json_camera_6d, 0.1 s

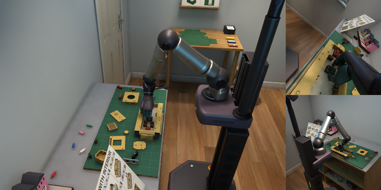R 41 134 1440, 0 81 59, -13 58 -80, 16, tips 15 25 124, 15 69 125, 6 44 70, -10 41 61, -22 40 56. Base. Camera 1010, 0 -82 -58
{"arm": {"position": [0.041, 0.134, 1.440], "rotation": [0.991, 0.077, -0.111, -0.135, 0.582, -0.802], "gripper": 0.016, "thumb": [0.015, 0.025, 0.124], "index": [0.015, 0.069, 0.125], "middle": [0.006, 0.044, 0.070], "ring": [-0.010, 0.041, 0.061], "little": [-0.022, 0.040, 0.056]}, "base": [0.000, 0.000, 0.000]}

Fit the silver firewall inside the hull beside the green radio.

{"arm": {"position": [0.041, 0.120, 1.430], "rotation": [0.991, 0.077, -0.110, -0.134, 0.582, -0.802], "gripper": 0.016, "thumb": [0.015, 0.026, 0.124], "index": [0.015, 0.068, 0.125], "middle": [0.006, 0.043, 0.074], "ring": [-0.010, 0.041, 0.063], "little": [-0.021, 0.039, 0.058]}, "base": [0.000, 0.000, 0.000]}
